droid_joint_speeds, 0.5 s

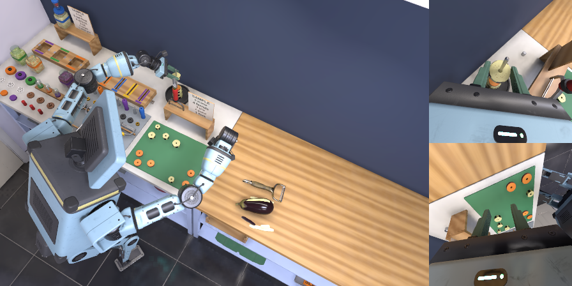R joints 113 21 -60 48 90 -116 -75, 610 -204 180, -26 26 -93, -94 -30 17, 44. L joints 123 38 -96 54 -62 45 -29, 772 287 198, 63 -46 -63, -59 -81 1, 43. Torso joints 411. Base. Camera 100 -737 1612, 35 34 -87, 77 -64 5

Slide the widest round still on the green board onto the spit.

[0.00, 0.00, 0.00, 0.01, 0.00, 0.00, 0.01, 0.60, -0.27, 0.00, 0.03, 0.01, -0.01, -0.21, -0.12, 0.66, 0.000, 0.000, 0.000, 0.000]
